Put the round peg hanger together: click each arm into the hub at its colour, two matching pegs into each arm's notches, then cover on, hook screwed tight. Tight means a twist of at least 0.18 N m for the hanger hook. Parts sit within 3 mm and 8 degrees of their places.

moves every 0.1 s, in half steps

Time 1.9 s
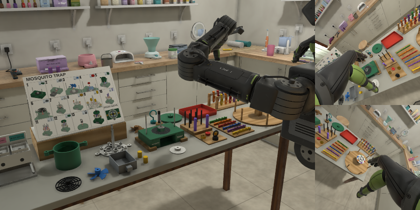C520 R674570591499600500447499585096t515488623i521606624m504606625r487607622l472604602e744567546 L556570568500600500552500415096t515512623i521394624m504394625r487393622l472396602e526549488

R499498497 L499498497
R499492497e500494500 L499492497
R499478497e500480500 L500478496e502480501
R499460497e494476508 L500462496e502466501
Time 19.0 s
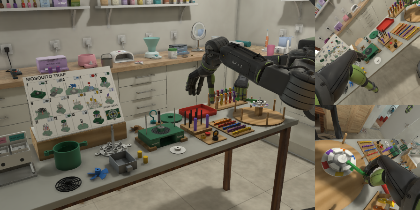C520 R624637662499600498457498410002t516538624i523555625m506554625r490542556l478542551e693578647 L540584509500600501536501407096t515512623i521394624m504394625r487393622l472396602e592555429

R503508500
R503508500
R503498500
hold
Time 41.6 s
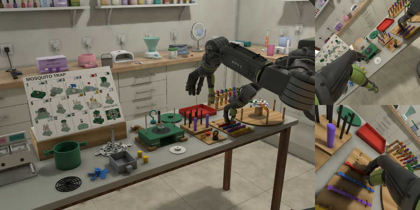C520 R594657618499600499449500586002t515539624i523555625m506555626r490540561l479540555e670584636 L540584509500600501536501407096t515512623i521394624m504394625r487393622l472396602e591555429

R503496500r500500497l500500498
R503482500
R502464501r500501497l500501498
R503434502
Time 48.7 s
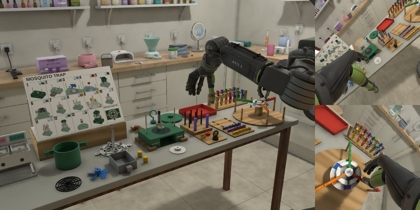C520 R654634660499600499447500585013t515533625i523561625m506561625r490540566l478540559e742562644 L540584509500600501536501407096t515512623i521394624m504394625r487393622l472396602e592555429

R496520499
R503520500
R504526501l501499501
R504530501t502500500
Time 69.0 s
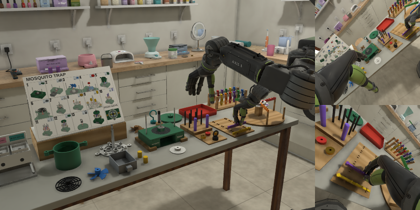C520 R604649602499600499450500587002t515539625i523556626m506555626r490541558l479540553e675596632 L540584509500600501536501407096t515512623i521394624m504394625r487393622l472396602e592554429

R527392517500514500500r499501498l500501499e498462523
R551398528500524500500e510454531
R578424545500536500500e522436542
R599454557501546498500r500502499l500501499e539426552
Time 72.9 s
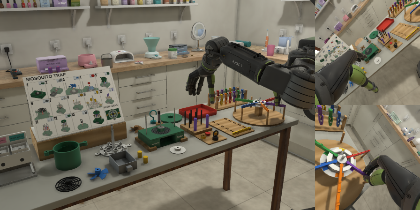C520 R666638638501600502548498588002t515539625i523555625m506555625r490543556l478542551e714566651 L540584509500600501536501407096t515512623i521394624m504394625r487393622l472396602e592554429

R503500502500496500500t500509497i500496498m500496498
Rt500503499i500499499m500499499
Rt500499500i500501500m500501500
Rt500497500i500503500m500503500
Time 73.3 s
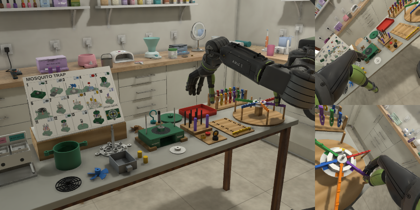C520 R666638638501600502547498588004t515537625i524557625m507556625r490543556l478542551e715566651 L540584509500600501536501407096t515512623i521394624m504394625r487393622l472396602e592554429

Rt500495500i500505500m500505500
Rt500495500i500505500m500505500r500498504l501498503
Ri500503500l501497504
Rt500499500r500498507l500499504
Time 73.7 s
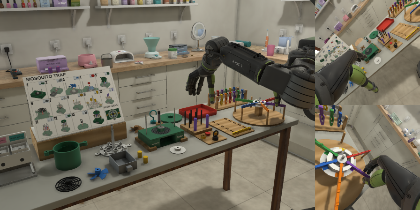C520 R666638638501600502547498588014t515532625i524561625m507561625r490541559l479540554e715566651 L540584509500600501536501407096t515512623i521394624m504394625r487393622l472396602e592554429

R502496501r500500504l500499502
R502486501r500500504l500500502
R500474503
R490472515499500502500r500500502l500500502
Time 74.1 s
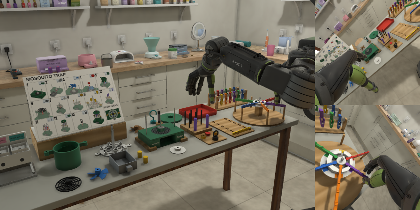C520 R665635638501600502546498589014t515532625i524561625m507561625r490541564l478540556e715565651 L540584509500600501536501407096t515512623i521394624m504394625r487393622l472396602e592554429

R479478529498502503500r500500502
R470490540l500500502
R468500541496502502500r500499501
R479510529l501500501
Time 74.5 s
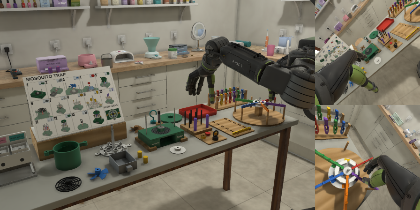C520 R659633646499600499548501588014t515532625i524561625m507561625r490540566l478540559e714563651 L540584509500600501536501407096t515512623i521394624m504394625r487393622l472396602e592554429

R492518514l501500501
R500520503502500501500e493504500
R503518500t501500500
R504524501
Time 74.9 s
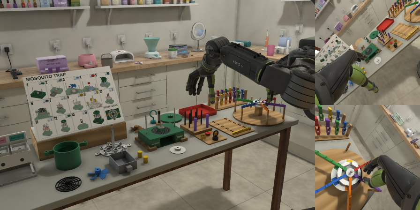C520 R658635647498600500548501588013t513534624i524561625m507561625r490540566l479540559e714563652 L541584509500600501536501407096t515512623i521394624m504394625r487393622l472396602e592554429

R504528501
Rt503498501
Rt503497501
R507526505
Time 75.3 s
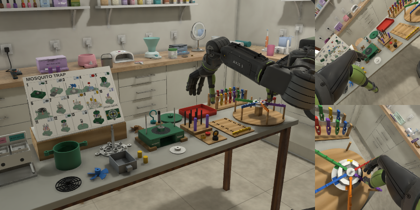C520 R658635647497600500548502588012t513535623i524561625m507561625r490540566l479540559e714563651 L541583509500600501536501407096t515512623i521394624m504394625r487393622l472396602e592554429

Rt504496502
R506524502t504495502i500501500m500501500
R506510502t505494502
R505494503
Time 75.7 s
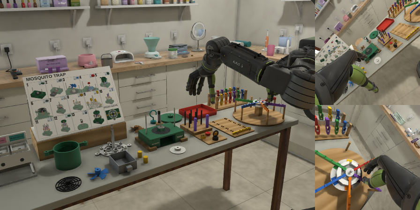C520 R658635647498600499548502588015t516532624i524562625m507562625r490540566l479540559e714563651 L541584509500600501536501407096t515512623i521394624m504394625r487393622l472396602e592554429

R500480500t503494502
R495468494501498498500t500499501l500499500
R482470477501488498500t498502499
R464482460500478500500t497503499e457492502
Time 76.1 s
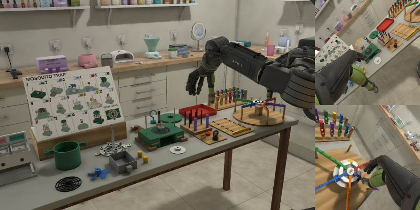C520 R655630644499600500543501591018t517530625i524562625m507562625r490540566l479539559e713562652 L540583509500600501536501407096t515512623i521394624m504394625r487393622l472396602e592554429

R442492437500466500500e431500500
R424496420500454500500e410504495
R416496411500448500500t500501500e399506487
R412498409500448500500e396506481
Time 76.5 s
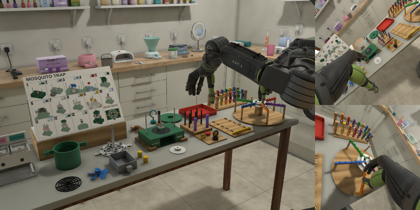C520 R639629627500600500510500600016t515531625i524562625m507562625r490540566l479539559e694562651 L540584509500600501536501407096t515512623i521394624m504394625r487393622l472396602e592554429

R414498407500448500500e396508471
R414500407499448502500e402504465
R412504409499448502500e407504459
R416512411499448502500e415502457
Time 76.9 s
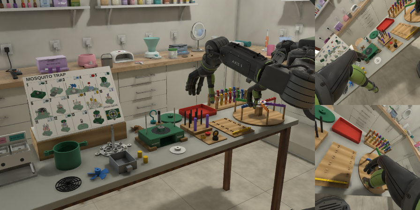C520 R619630606500600500471500596016t515532625i524562625m507562625r490540566l479539559e673563643 L540583509500600501536501407096t515512623i521394624m504394625r487393622l472396602e592554429

R431532424500456500500
R445552442500466500500
R468572463499478502500
R484580481499488502500e483544476
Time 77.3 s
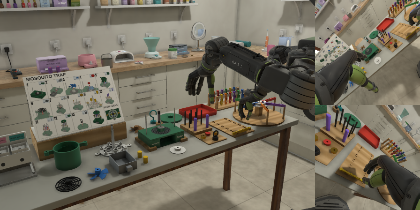C520 R609643595501600500450501587016t515532625i524562625m507562625r490540566l479539559e661569635 L540584509500600501536501407096t515512623i521394624m504394625r487393622l472396602e592554429

R496566495e492534484
R503544500
R504522501
hold
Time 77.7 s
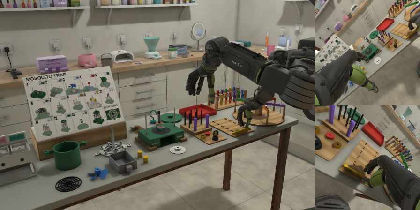C520 R608651594500600500450501586016t515532625i524562625m507562625r490540566l479539559e660575633 L540584509500600501536501407096t515512623i521394624m504394625r487393622l472396602e592555429

hold
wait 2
R503510500500500503500
R503520500
R503526500499498502500
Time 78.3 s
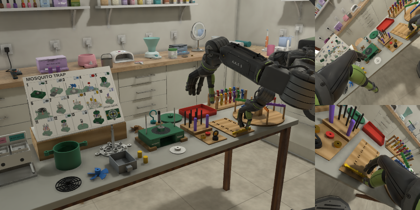C520 R608653594499600500450500586016t515532625i524562625m507562625r490540566l479539559e660576632 L540584509500600501536501407096t515512623i521394624m504394625r487393622l472396602e592555429

R502522501e508522496
R502512501
hold
R503500500
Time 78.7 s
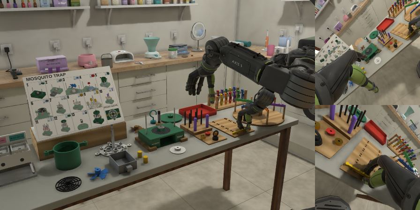C520 R608657595499600499449500586016t515532625i524562625m507562625r490540566l479539559e661579632 L540584509500600501536501407096t515512623i521394624m504394625r487393622l472396602e592554429

Rt500506500i500496500m500495500
hold
R502498501t500506500i500496500m500494500
Rt500505500i500496500m500494500
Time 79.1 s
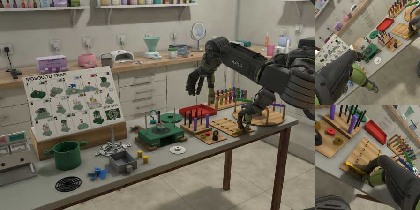C520 R608657594499600499449500586006t515537625i524559625m507557626r490540566l479539559e661579632 L540584509500600501536501407096t515512623i521394624m504394625r487393622l472396602e592554429

Rt500505500i500496500m500494500
Rt500500499i500495500m500499499
Rt500503499i500498500m499498499
Rt500509497i499499499m499495498
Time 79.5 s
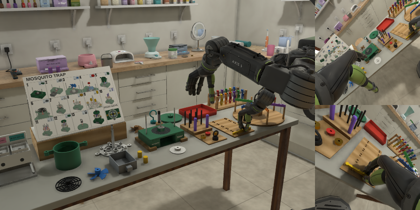C520 R608657595499600499449500586004t515537625i524555626m507556626r490540566l479539559e661579632 L540584509500600501536501407096t515512623i521394624m504394625r487393622l472396602e592554429

Rt501514496i499497498m499493497r500500497l501501498
Rt501516495i499495498m500492497
Rr500500497l501500497
Rm499492496r500500497l500500498
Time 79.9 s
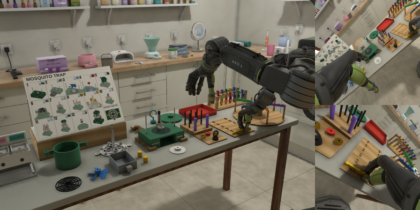C520 R608657594499600499449500586002t515539625i524556625m507555626r490540563l479539557e661579632 L540584509500600501536501407096t515512623i521394624m504394625r487393622l472396602e592554429

Rr500500497l500500498
Rr500500497l500500498
hold
R503496500r500501497l500501498
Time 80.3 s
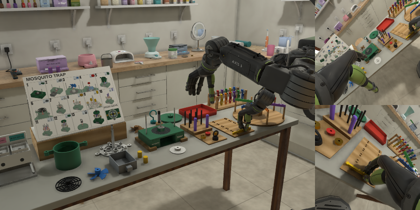C520 R608657594499600499449500586001t515539625i524556625m506555626r490540560l479539554e661579632 L540584509500600501536501407096t515512623i521394624m504394625r487393622l472396602e592554429

R502482501
R502462501t501514496l500501498
R502430504r500501498l500501498
R506404509500496500500e506442523
